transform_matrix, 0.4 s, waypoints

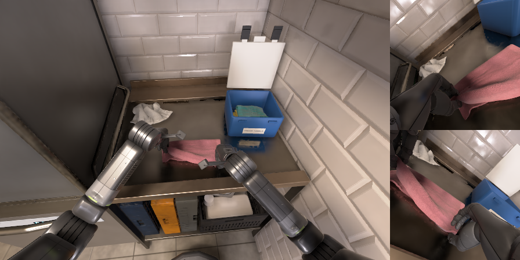R 453 -145 879, 15 5 -99, 99 -7 14, 16, tips 15 31 124, 20 63 125, 4 62 125, -13 58 122, -27 60 109. L 518 70 917, 0 -5 -100, -100 7 0, 0, tips 17 -37 125, 22 -53 126, 6 -50 127, -13 -47 122, -28 -49 109. Base. Head -6 46. Camera 72 -8 1475, 69 -7 -72, -10 -100 0
right matrix: 0.064 0.987 0.146 0.453 0.996 -0.071 0.045 -0.145 0.055 0.142 -0.988 0.879; gripper: 0.016; thumb: 0.015 0.031 0.124; index: 0.020 0.063 0.125; middle: 0.004 0.062 0.125; ring: -0.013 0.058 0.122; little: -0.027 0.060 0.109
left matrix: -0.072 -0.997 -0.002 0.518 -0.996 0.072 -0.052 0.070 0.052 -0.002 -0.999 0.917; gripper: 0.000; thumb: 0.017 -0.037 0.125; index: 0.022 -0.053 0.126; middle: 0.006 -0.050 0.127; ring: -0.013 -0.047 0.122; little: -0.028 -0.049 0.109
base: 0.000 0.000 0.000
head: -0.098 0.798

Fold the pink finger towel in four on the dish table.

right matrix: 0.064 0.987 0.145 0.453 0.996 -0.071 0.045 -0.145 0.055 0.142 -0.988 0.878; ring: -0.013 0.059 0.122; little: -0.027 0.061 0.110
left matrix: -0.075 -0.988 -0.135 0.510 -0.996 0.082 -0.046 0.070 0.057 0.131 -0.990 0.919; thumb: 0.020 -0.077 0.104; index: 0.019 -0.030 0.116; middle: 0.006 -0.036 0.119; ring: -0.013 -0.048 0.122; little: -0.028 -0.050 0.109
head: -0.097 0.799
